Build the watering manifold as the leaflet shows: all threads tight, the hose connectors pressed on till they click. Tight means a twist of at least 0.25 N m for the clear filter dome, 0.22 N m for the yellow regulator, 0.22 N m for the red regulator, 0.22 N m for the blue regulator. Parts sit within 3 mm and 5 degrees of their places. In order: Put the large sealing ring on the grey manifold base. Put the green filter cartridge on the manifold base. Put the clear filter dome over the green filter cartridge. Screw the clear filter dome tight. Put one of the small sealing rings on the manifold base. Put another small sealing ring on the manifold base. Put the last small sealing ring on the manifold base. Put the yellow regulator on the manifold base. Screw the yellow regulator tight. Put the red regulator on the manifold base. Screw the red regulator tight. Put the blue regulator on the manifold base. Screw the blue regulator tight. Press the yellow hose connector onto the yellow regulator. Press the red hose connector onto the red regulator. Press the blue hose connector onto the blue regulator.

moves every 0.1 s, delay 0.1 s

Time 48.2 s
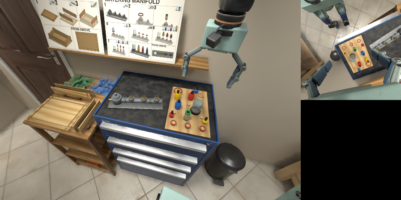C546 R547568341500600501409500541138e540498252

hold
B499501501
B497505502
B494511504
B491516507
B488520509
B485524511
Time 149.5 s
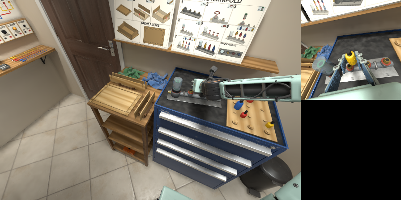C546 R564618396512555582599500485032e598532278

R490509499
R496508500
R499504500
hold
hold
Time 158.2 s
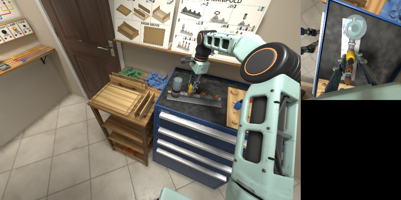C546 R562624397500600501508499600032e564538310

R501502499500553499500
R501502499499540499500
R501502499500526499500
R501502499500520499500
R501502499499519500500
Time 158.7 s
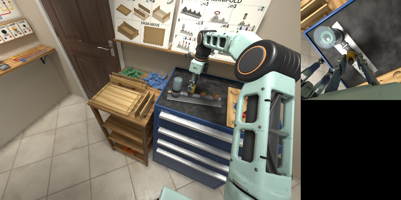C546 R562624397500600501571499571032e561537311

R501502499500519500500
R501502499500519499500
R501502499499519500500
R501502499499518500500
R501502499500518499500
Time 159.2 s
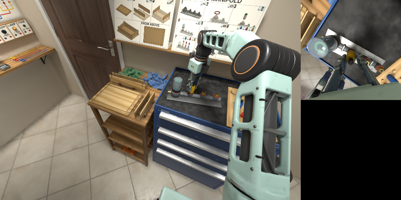C546 R562624397500600501589500546032e559536311

R501502499500519499500e500499500
R501502499499519500500
R501502499499517500500
R501502499499511499500
hold
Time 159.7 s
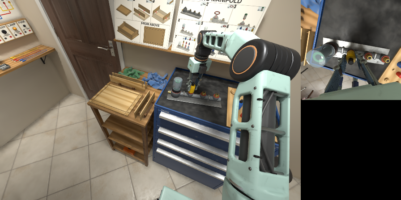C546 R562624397500600501598500518032e558536311

hold
R500500500500500500500
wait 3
R500500500500500500514
R500500500500500500509
hold
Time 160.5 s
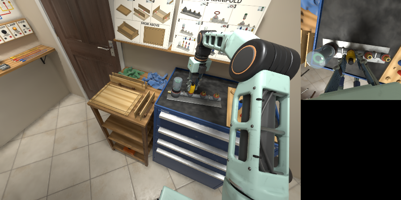C546 R562624397500600501599500517041e558536311

hold
R500500500500498500500
R500501500500481500500
R501502499499460500500
R501501499499448500500
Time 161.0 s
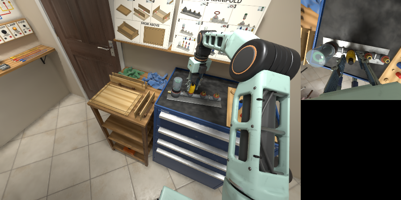C546 R562625397500600500589500546041e559537311

R501500500500445500500
R500500500500445500500e513503498
R499500500500444500500
R500500500500444500500
R500500500499446500500
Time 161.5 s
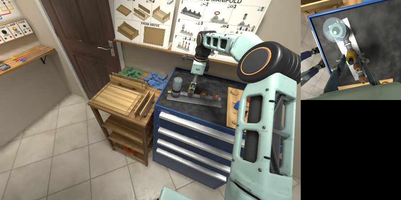C546 R562625397501600501505499600041e565538310

R500500500499445500500
R500500500500446501500e512506500
R500500500500446501500
R500500500500445500500
R499500500499445500500
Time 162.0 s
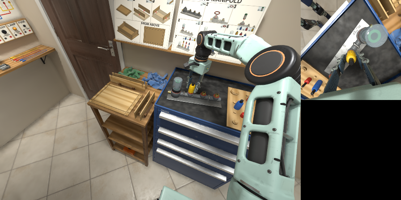C546 R562625397500600501422500563041e570541310

R499500500499445500500e510509501
R501500501500445500500
R501500500500445500500
R499500500500446500500
R500500500499446500500
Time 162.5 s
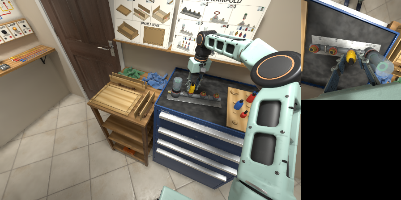C546 R562625397501600501411501455041e575544310

R500500500499445500500e508510501
R500500500500445500500
R500500500500445500500
R499500500500445500500
R500501501500445500500e507509501
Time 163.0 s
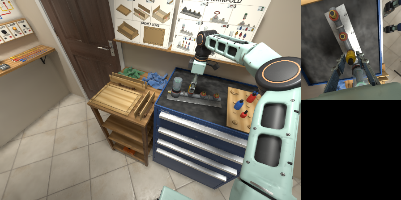C546 R562625397500600500484500401041e578548311

R500500500500445500500
R501500500499445500500
R500499500500445499500
R499500500500446500500e506508501
R500500500499447500500
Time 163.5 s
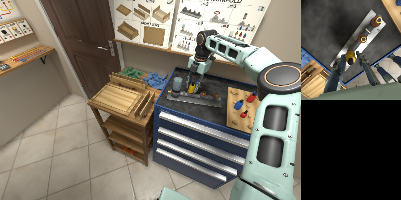C546 R562625397501600501578500437041e581552311

R501501501500464500500
R499501500500486500500
hold
R500500500500500500484
hold
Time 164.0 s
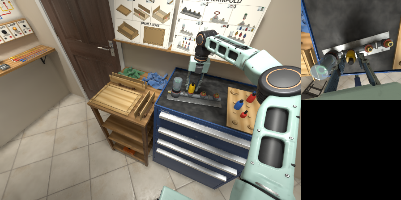C546 R562625397500600500597500475041e582554311

hold
R500499500
hold
hold
R500499500500502500500
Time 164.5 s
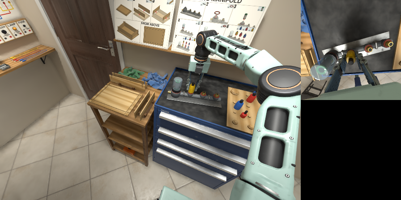C546 R562625397500600500597500475032e582554311

R500499500500519500490
R500499500500541500500e498497499
R500499500501552500500
R500499500501555500500
R500500500500555500500
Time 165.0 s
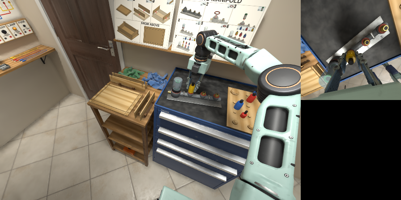C546 R562625397501600500565500424032e580551311

R500500500500555500500e495494499
R500500500501556500500
R500500500501556500500
R500500499501555500500e496492498
R500500499501555500500
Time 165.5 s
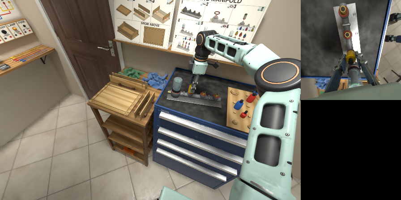C546 R562625397500600500466500406032e577548311

R500500499501556499500
R500500499500556499500e493493499
R500500499500555499500
R500500499500554499500
R500500499500554499500
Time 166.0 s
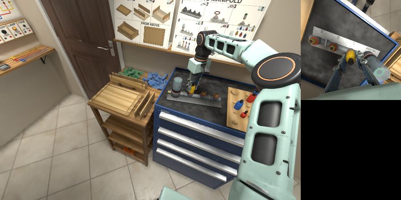C546 R562625397500600500402500482032e573544310

R500500499500556499500e493494499
R500500499500555499500
R500500499500555499500
R501500499500555499500
R501500499500554499500
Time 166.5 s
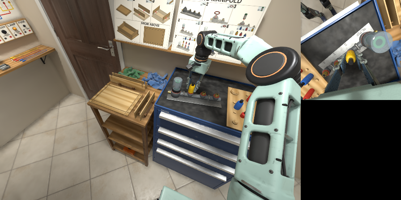C546 R562625397500600501435500576032e568540310

R501500499500555499500e492496500
R501500499500555499500
R501500499500556500500
R501500499500555500500
R501500499500554499500
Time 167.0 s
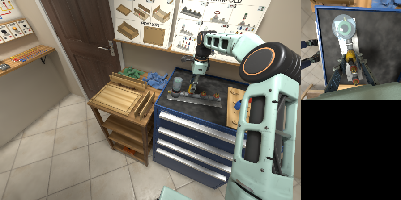C546 R562625397500600501534499594032e563537310

R501500499500555499500e491497501
R501499499500555499500
R501499499500553500500
R501499499500536500500
R501499499500514499500
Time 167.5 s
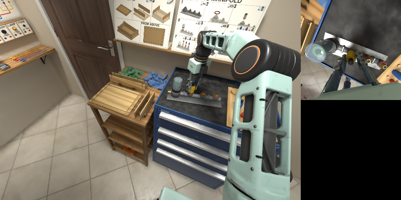C546 R562625397500600501597500523032e558536310

hold
hold
R501499499499500500514
R501499499499500500509
hold
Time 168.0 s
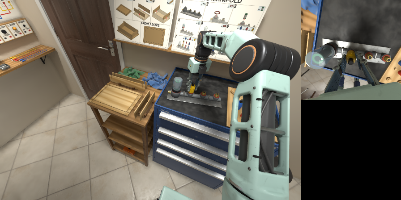C546 R562625397500600500599500517043e558536311

hold
R500501500500491499500
R500500500500470500500
R500500500500452500500
R500500500500446500500e513503499
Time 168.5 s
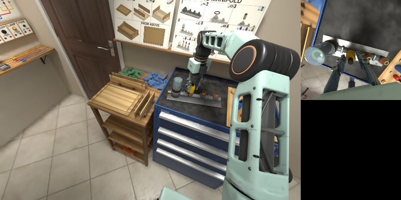C546 R562625397501600500589500545042e559536311

R500500500500445500500
R500500500500445501500
R499500500499445501500
R500500500499446500500
R500500500500445500500e511505499
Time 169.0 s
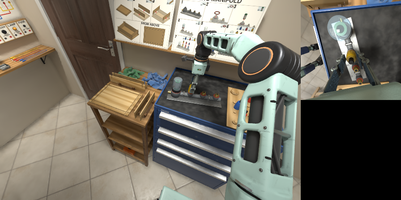C546 R562625397500600500505500600041e565539311

R500500500500445500500
R500500500500446500500
R500500500499445500500
R500500500499445500500e511508501
R500500501500445501500
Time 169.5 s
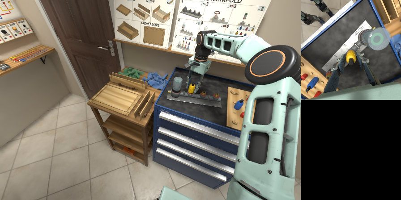C546 R562625397501600500411501545041e571542310

R500500500500445501500
R500500500500445500500
R499500500499445500500
R500500500499445500500e508509502
R500500500500445500500
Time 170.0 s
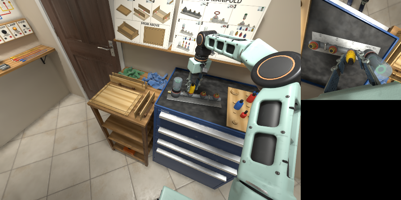C546 R562625397500600500416500446041e575545310

R500500500500444500500
R500500500500445500500
R500500501500446500500e507509501
R500500500500446500500
R500500500500445500500
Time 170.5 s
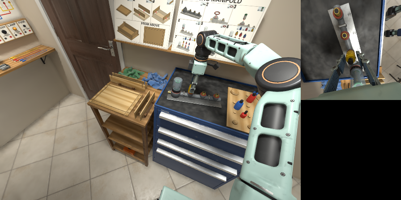C546 R562625397500600500505500400041e579549311

R499500500500445500500e505508502
R500500501500444499500
R500500500500445499500
R500500499499445500500e505509501
R500500500499454500500
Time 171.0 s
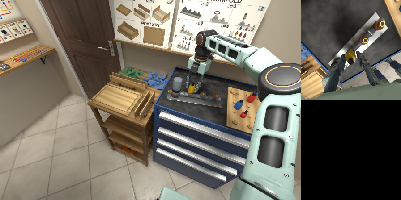C546 R562625397501600500583500445041e581553311

R501500501500475500500
hold
hold
R500500500500500500485
hold
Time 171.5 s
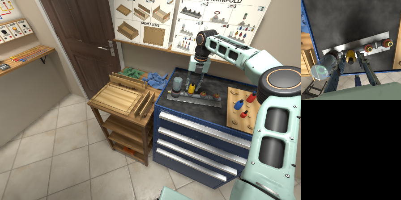C546 R562625397501600500597499475041e582554311

hold
hold
hold
R500500500500500500493
R500500500500509500500
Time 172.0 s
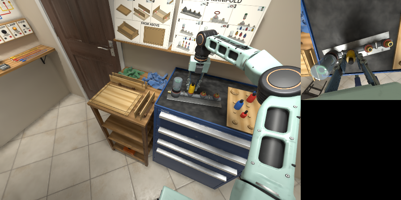C546 R562625397501600500596499473032e582554311

R500500500500530500500
R500500500500548500504e497495499
R500500500500554500500
R500500500501554500500
R500500500501555500500e497493498
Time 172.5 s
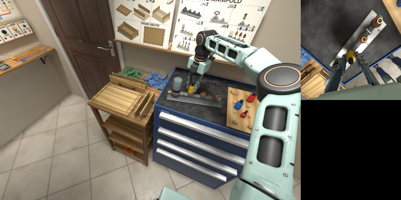C546 R562625397501600500548500412032e580551311

R500500500501556500500
R500500500501555500500
R500500500501555500500
R500500500501556500500e496493498
R500500499501555499500
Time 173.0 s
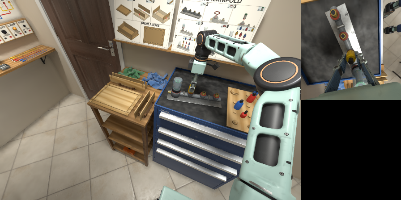C546 R562625397500600500439500421032e577547311

R500500499501555499500
R500500499501555499500
R500500500500555499500e494495499
R500500500500555499500
R500500499500555499500
